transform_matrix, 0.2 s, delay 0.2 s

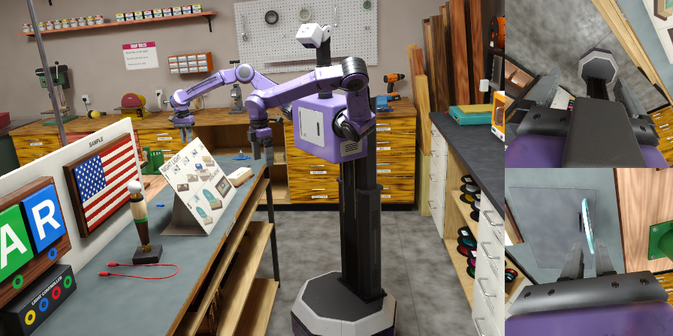R 555 -494 192, -1 0 -100, 74 -68 0, 22. L 453 191 239, 0 0 -100, 0 -100 0, 94. Base. Camera 1063 1565 718, -36 -88 -32, -91 41 -10
right matrix: 0.676 0.737 -0.006 0.555 0.737 -0.676 -0.003 -0.494 -0.006 -0.003 -1.000 0.192; gripper: 0.022
left matrix: 1.000 0.001 0.000 0.453 0.001 -1.000 0.000 0.191 0.000 0.000 -1.000 0.239; gripper: 0.094
base: 0.000 0.000 0.000

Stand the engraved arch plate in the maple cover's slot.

right matrix: 0.676 0.737 -0.004 0.555 0.737 -0.676 -0.003 -0.494 -0.005 -0.001 -1.000 0.186
